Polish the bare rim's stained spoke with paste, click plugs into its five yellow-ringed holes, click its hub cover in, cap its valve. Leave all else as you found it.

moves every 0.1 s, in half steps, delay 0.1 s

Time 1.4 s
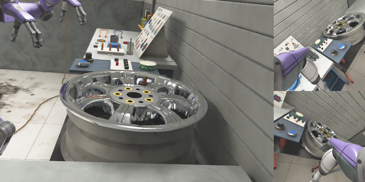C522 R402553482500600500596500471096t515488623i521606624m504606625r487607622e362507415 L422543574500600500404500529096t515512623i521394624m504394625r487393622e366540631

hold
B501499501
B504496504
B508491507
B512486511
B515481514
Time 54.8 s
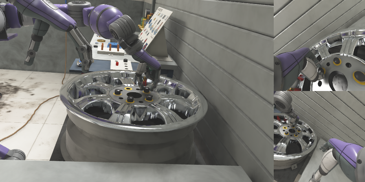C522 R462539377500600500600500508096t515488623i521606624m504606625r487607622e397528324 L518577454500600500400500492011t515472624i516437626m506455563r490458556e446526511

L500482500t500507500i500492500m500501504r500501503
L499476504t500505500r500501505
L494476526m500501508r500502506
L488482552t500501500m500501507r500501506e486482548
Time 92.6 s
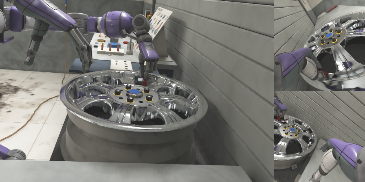C522 R462539377500600500600500508096t515488623i521606624m504606625r487607622e397528324 L517580493500600499455501589002t515466624i517443625m506455563r490457556e439540532

Lm500501502r500501502
L502502501m500501503r500501503
Lt500496499m500501503
hold
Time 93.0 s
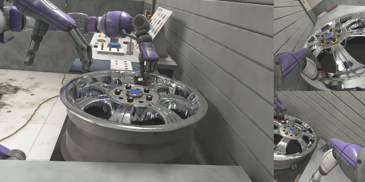C522 R462539377500600500600500508096t515488623i521606624m504606625r487607622e397528324 L518580493500600500455500589002t516466624i516442625m506456565r490458558e439540532

hold
L502500501t500498499i500502499
L502498501t500499500i500501500
Lt500501500i500499500m500500499
L500500500500494500500t500501500i500499500
L500500500500462500500t500502500i500498500e481490536
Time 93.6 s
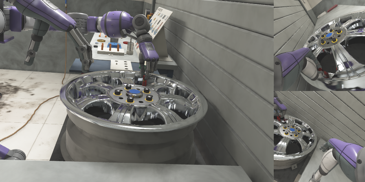C522 R462539377500600500600500508096t515488623i521606624m504606625r487607622e397528324 L518580493500600500455500589003t516467624i516441626m506456566r490458559e439540532

L502500501502426501500t500502500i500497500
L499498502500410500500t500502500
L498500499498406499500t500501500i499498500m500500502r500501503
L498500499498406499500r500501505e489486517
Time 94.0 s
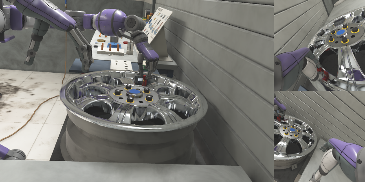C522 R462539377500600500600500508096t515488623i521606624m504606625r487607622e397528324 L518580494499600501423499563007t515469624i516439625m506456566r490458559e434537540

L500500500500398500500m500502504r500501505e508508491
L502500501500386500500i500499500m500502504r500501504
L502500501500380500500m500501504
L502498501500376500500
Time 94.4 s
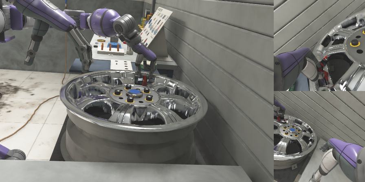C522 R462539377500600500600500508096t515488623i521606624m504606625r487607622e397528324 L518580494499600500400499497007t515470624i515437625m507458570r490459565e434537540

L500498500501406498500m500499502
L498498499503450500500
Lm500499502
Li499499500
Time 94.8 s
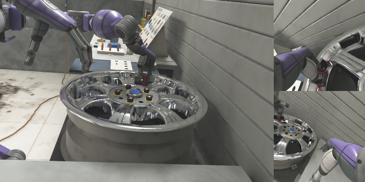C522 R462539377500600500600500508096t515488623i521606624m504606625r487607622e397528324 L518580493501600500422500438007t515470624i516438625m507458572r490460566e441536528

hold
L502502501t500495500i500503500
hold
L500504500t499495500i500503500
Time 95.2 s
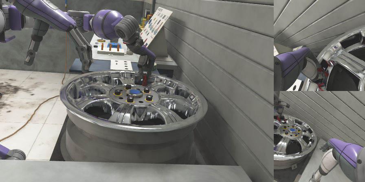C522 R462539377500600500600500508096t515488623i521606624m504606625r487607622e397528324 L518580494500600500422500437004t515468624i516440625m507457574r490460566e441536528

L500502500t499500500i500504501
Lt500496498i500503499
Lt501491497i501507497m500500498r500500498
Lt501489497i501507497m500500497r500500497
